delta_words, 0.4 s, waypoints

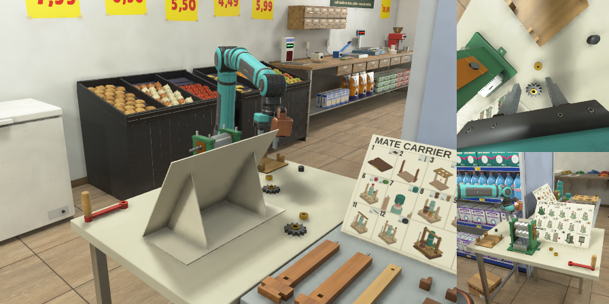R 147 442 1412, -6 100 -6, 94 7 34, 50. Base. Camera 1401, 0 31 95, 100 0 0

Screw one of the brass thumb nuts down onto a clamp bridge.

R right 9 down 98 near 2 tipaway 4 ccw 23 tipright 2 B500500500
